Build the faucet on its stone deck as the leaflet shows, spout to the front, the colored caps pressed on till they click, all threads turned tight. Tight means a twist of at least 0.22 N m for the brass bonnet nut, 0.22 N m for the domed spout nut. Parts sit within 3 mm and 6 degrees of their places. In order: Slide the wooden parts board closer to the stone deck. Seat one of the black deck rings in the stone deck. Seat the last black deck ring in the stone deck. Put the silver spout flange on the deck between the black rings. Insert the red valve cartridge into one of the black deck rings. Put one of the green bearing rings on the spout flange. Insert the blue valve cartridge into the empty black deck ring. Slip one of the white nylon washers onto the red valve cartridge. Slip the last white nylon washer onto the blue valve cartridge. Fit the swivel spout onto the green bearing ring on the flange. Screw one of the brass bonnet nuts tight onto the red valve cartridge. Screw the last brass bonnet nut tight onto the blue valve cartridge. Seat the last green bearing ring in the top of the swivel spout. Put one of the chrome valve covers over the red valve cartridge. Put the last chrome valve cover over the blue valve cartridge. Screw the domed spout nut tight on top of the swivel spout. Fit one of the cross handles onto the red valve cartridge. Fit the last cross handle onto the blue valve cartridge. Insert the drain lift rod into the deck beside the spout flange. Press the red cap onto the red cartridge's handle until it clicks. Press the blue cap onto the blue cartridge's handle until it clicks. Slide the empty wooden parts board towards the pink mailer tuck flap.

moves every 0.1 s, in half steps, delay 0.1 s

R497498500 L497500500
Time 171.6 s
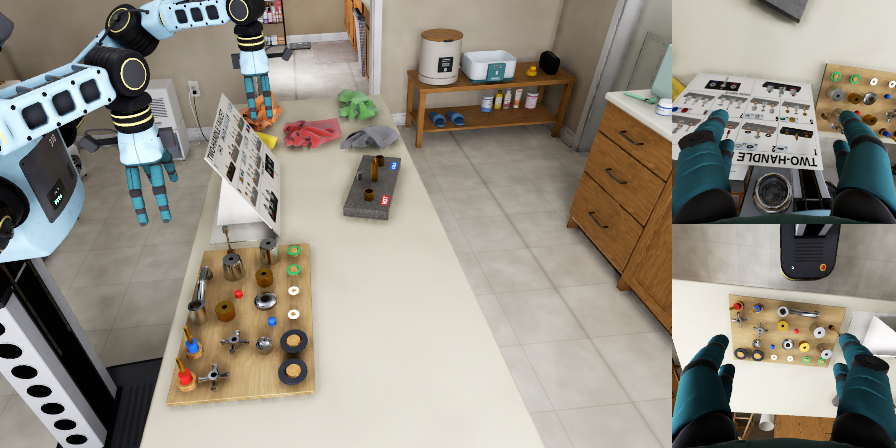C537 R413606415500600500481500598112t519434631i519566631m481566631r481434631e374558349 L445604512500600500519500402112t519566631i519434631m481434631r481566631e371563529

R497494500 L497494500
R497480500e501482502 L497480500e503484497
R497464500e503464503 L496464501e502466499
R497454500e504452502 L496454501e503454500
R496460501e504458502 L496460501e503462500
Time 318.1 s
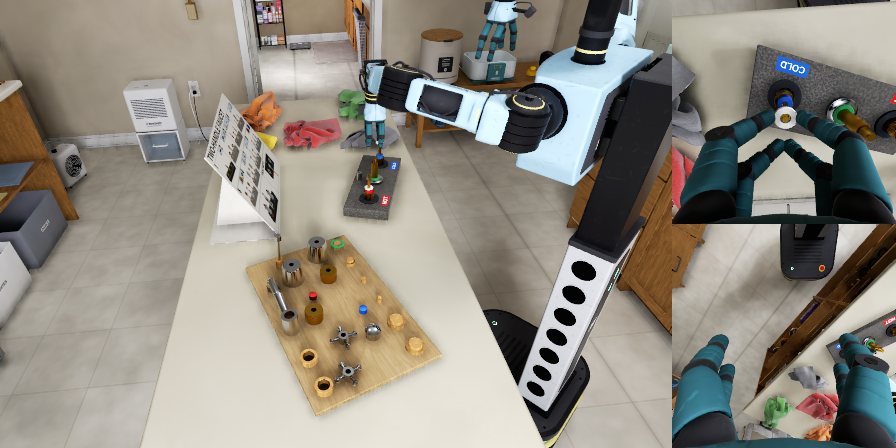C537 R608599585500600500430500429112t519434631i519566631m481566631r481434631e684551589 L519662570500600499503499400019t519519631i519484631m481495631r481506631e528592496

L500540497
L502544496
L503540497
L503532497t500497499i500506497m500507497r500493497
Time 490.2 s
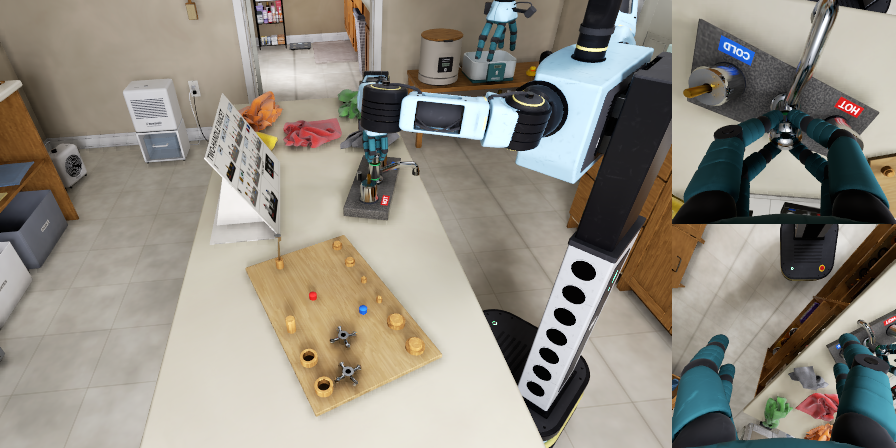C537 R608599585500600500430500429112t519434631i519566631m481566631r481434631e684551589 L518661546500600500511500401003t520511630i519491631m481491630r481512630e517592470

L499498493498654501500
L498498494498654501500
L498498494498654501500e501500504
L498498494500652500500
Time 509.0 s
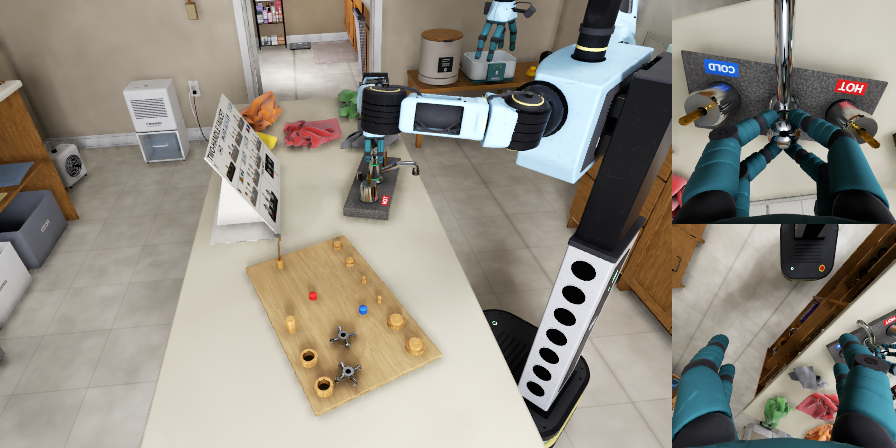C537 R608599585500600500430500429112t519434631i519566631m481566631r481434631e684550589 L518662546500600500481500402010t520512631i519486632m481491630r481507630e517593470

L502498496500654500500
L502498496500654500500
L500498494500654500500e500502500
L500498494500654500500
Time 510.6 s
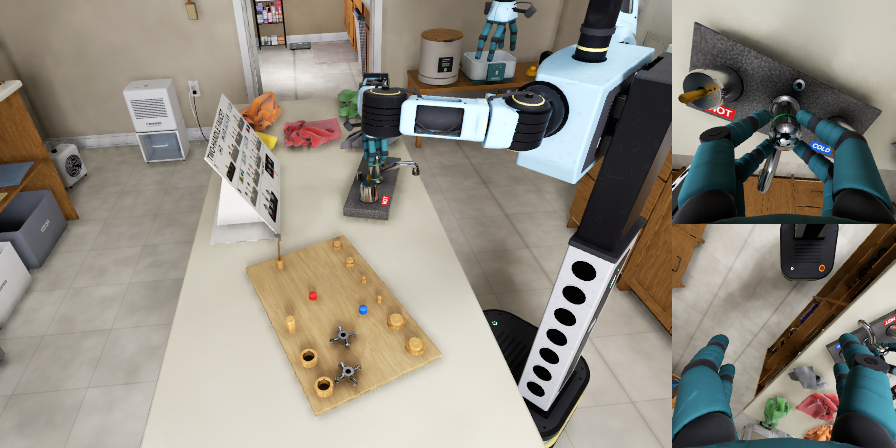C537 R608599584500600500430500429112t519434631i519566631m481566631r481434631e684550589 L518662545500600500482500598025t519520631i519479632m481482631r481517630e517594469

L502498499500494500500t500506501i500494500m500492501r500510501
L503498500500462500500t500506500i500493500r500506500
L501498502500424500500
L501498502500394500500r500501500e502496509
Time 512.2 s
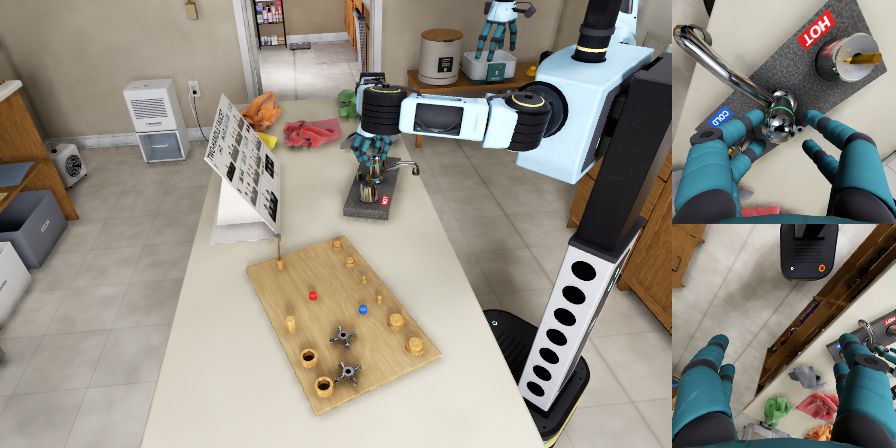C537 R608599584500600500430500429112t519434631i519566631m481566631r481434631e684551589 L516662546500600500426500433042t519529631i519471631m481471631r481529631e518593471

L491498492500372500500e500494500
L494500490500372500500e499494493
L494498487500374500500e498498491
L497500484500374500500e498496488
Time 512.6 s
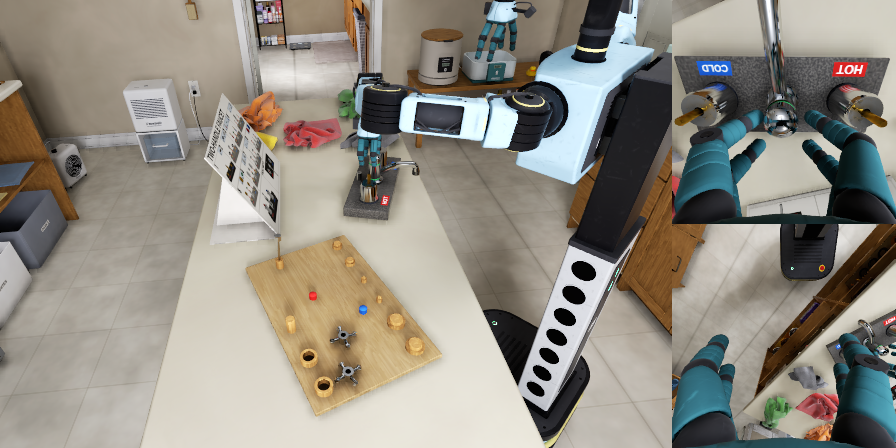C537 R608599584500600500430500429112t519434631i519566631m481566631r481434631e684551589 L514662545500600500486500401042t519529631i519471631m481471631r481529631e517593470

L497500481500374500500
L500500482500372500500
L503498482500378500500
L504498483500404500500
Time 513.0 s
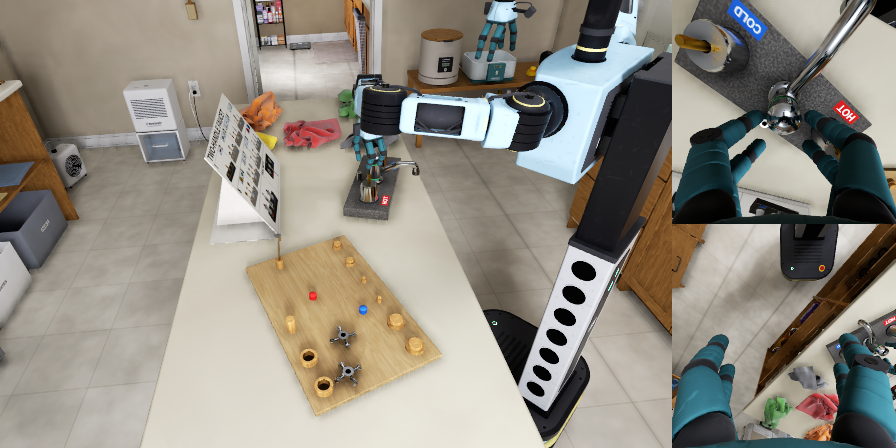C537 R608599584500600500430500429112t519434631i519566631m481566631r481434631e684551589 L514662543500600500545500411042t519529631i519471631m481471631r481529631e517592468

L504498489500436500500
hold
L502498496500486500500
hold
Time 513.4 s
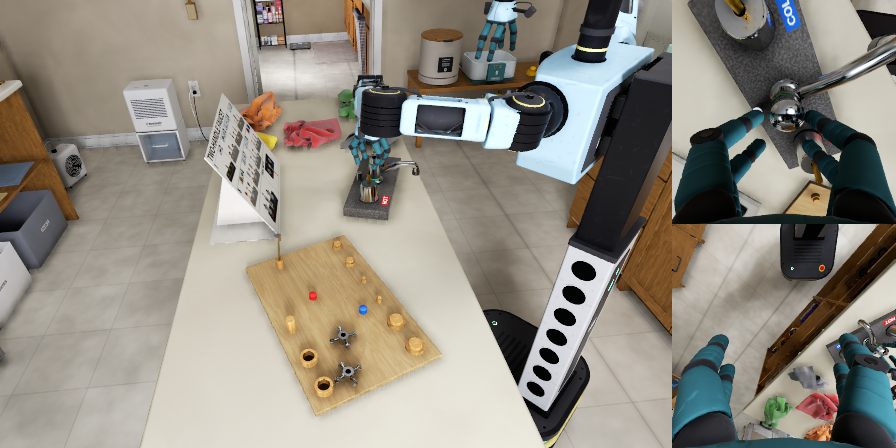C537 R608599584500600500430500429112t519434631i519566631m481566631r481434631e684551589 L514662541500600500579500439042t519529631i519471631m481471631r481529631e517592466

hold
hold
L506500498
L509500495t500494500i500506500m500506500r500495500
Lt500489500i500511500r500489500
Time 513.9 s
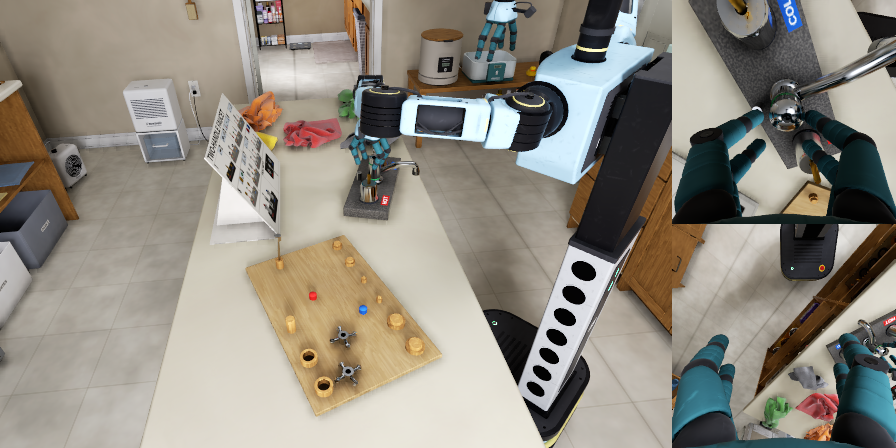C537 R608599584500600500430500429112t519434631i519566631m481566631r481434631e684551589 L515662541500600500580500439042t519529631i519471631m481471631r481529631e517592466

Li500507500m500506500
Lt500495500i500505500m500506500r500496500
Lt500499500i500503499m500502499
Lt500487495i500522492m500519493r500483493
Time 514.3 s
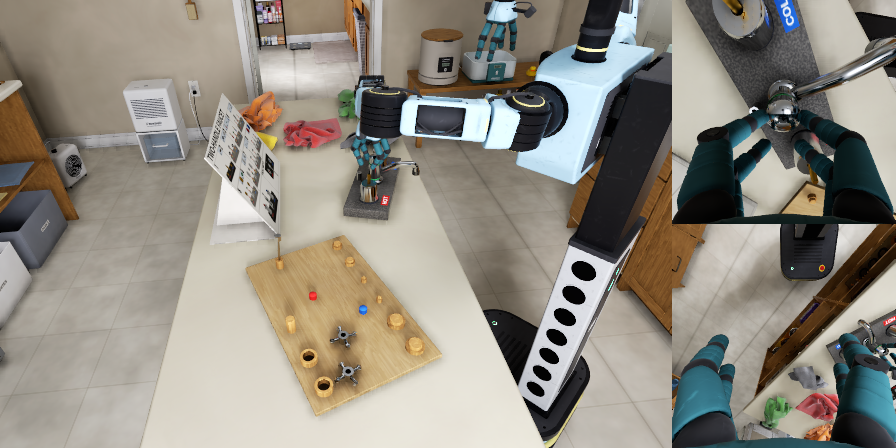C537 R608599584500600500430500429112t519434631i519566631m481566631r481434631e684551589 L515662541500600500580500439029t519521631i519476632m481479631r481520631e517592465

Lt500476489i500538481m500534482r500466483
Lt500469483i500546470m500540473r500460473
L503498500500502500500t500472485i500542474m500525483r500475483
L503498500500508500500t500474488i500539478m500520488r500480488
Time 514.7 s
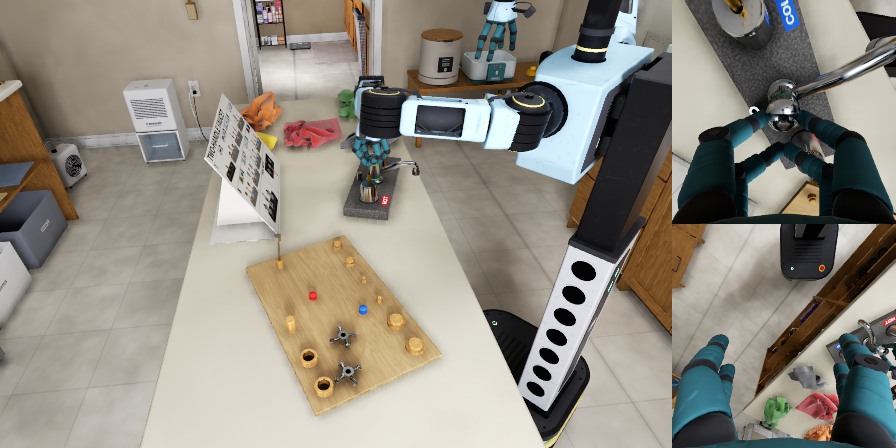C537 R608599584500600500430500429112t519434631i519566631m481566631r481434631e684551589 L515662541500600500580500439024t519519630i519479631m481495625r481505625e517593465

L501496504500520500500t500477490i500536481m500517490r500483490e502492509
L498496507500544500500t500478491i500535483m500516492r500485492
L498496510500570500500t500480492i500533484m500514493r500486493
L496498511500590500500i500532485m500513493r500487493
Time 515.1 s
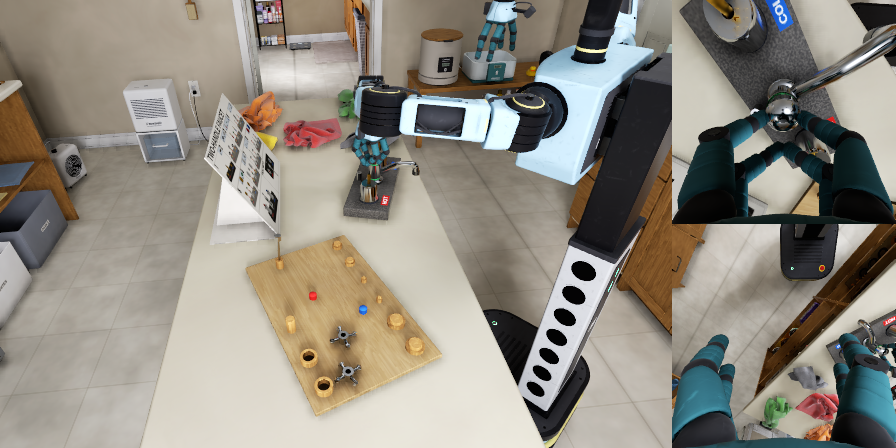C537 R608599584500600500430500429112t519434631i519566631m481566631r481434631e684551589 L514662541500600500571500429024t519519630i519479631m481495626r481505626e517592466

L496498514500598500500t500482493i500530487m500511494r500489494
L500498516500602500500t500483494i500528488m500509495r500491495e503502516
L502498514500602500500t500484495i500527489m500508496r500492496e504498520
L506498513500604500500t500485495i500526490m500507497r500493497
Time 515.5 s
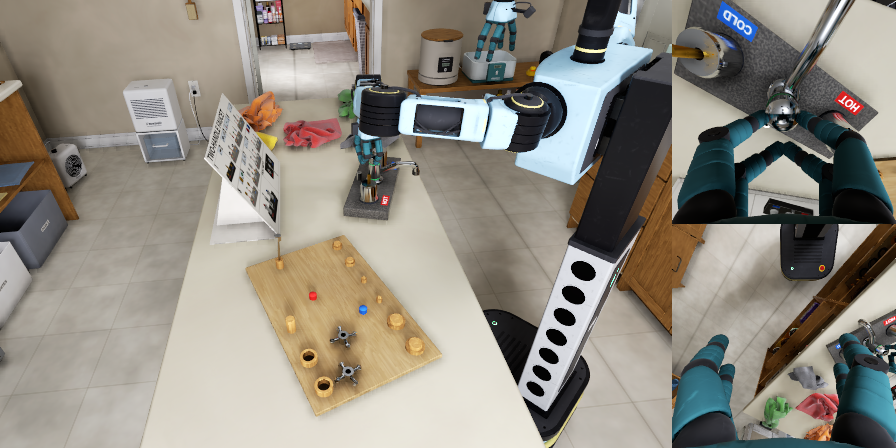C537 R608599584500600500430500429112t519434631i519566631m481566631r481434631e684551589 L513662544500600500527500404025t519519630i519478631m481494626r481505626e517593468

L509498514500604500500t500486495i500525490m500506497r500494497
L510498512500604500500t500489497i500522492m500503499r500497499
L513498513500604500500t500491497i500520493m500501500r500499500
L516498510498604501500t500492497i500518494m500499500r500501500
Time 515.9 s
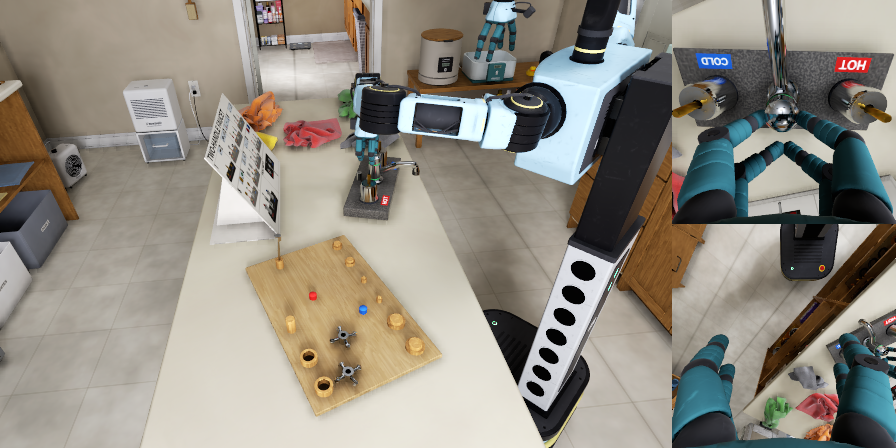C537 R608599585500600500430500429112t519434631i519566631m481566631r481434631e684551589 L513662547500600501472501404025t518518631i519477632m481493627r481506627e517593470

L516500507498604501500t501493498i500516495m500497501r500503501e504502520
L519500505498604501500t501495498i500514496m500496501r500504501e504500520
L520500502499602498500t501494499i500515496m500498501r500502501
L519500497499590498500t501492498i499517495m500501500r500499500
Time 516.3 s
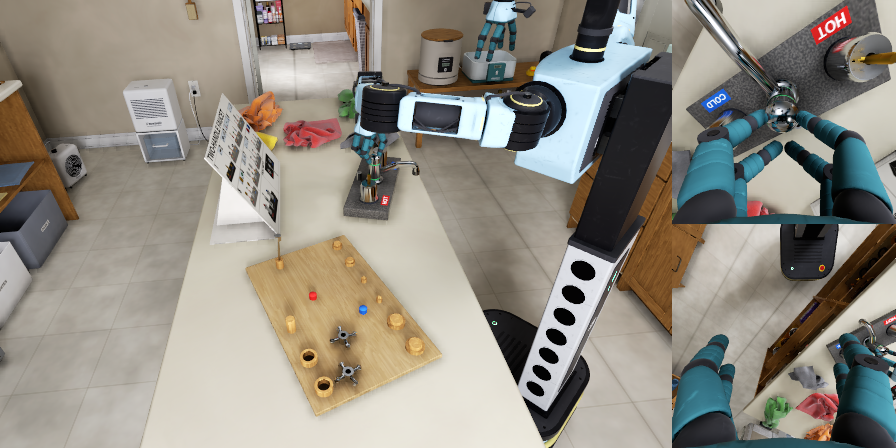C537 R608599585500600500430500429112t519434631i519566631m481566631r481434631e685551589 L514662549500600500431500428026t518519631i519477632m481491628r481508627e518593472

L516500494499576498500t501489497i499521493m500505498r500495498
L515500493500564500500i499520493
L514500491500558500500t501491497i499518494m500502499r500499499
L512500490498556501500t501492498i499516495m500498501r500502501
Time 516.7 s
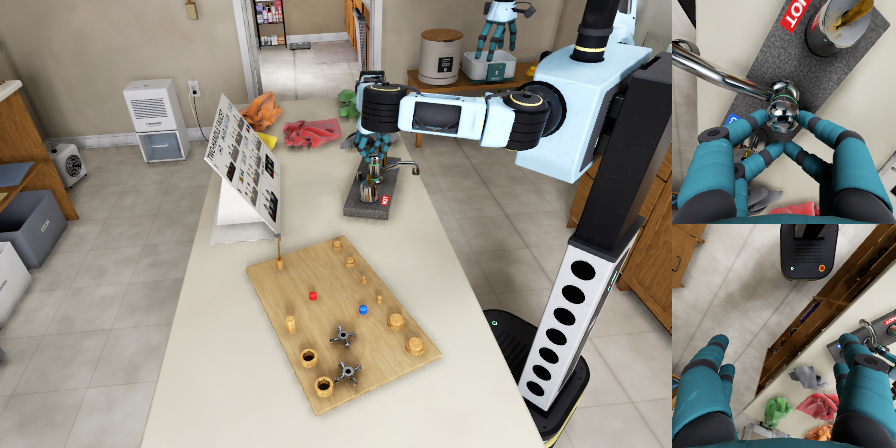C537 R608599585500600500430500429112t519434631i519566631m481566631r481434631e685551589 L516662550500600500407500464026t518519631i519477632m481493627r481507627e518594473

L512500490498556501500t501493498i499514496m500496501r500504501
L513500487497556500500i499513496e501498502
L511500485499556498500t501493498i499513496m500497501r500503501e501494504
L510500487499556498500t501492498i499514496m500500501r500500501e501496504
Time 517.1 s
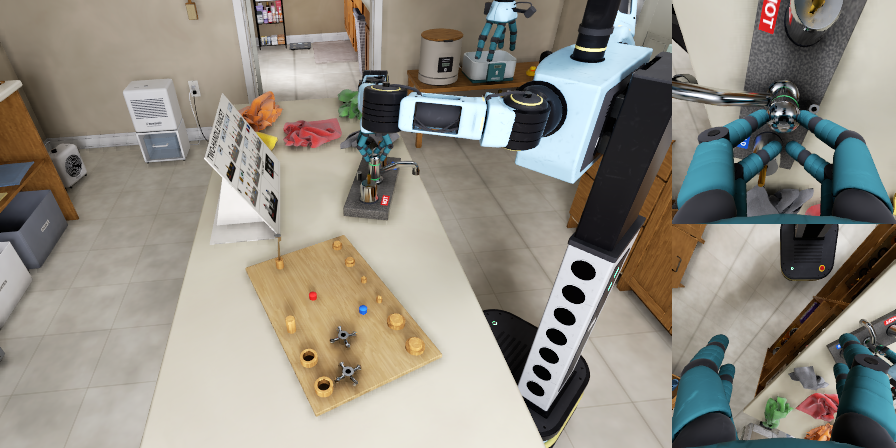C537 R608599585500600500430500429112t519434631i519566631m481566631r481434631e685551589 L518662551500600500400500497027t518521631i519477632m481490628r481510628e518594474

L509500489500556500500t500488496i499519494m500505498r500495498
L509500492500556500500t500485495i499522492m500509496r500491496
L508500494500552500500t500487495i499520493m500506497r500494497
L505500493500538500500t500488496i499517494m500502499r500498499
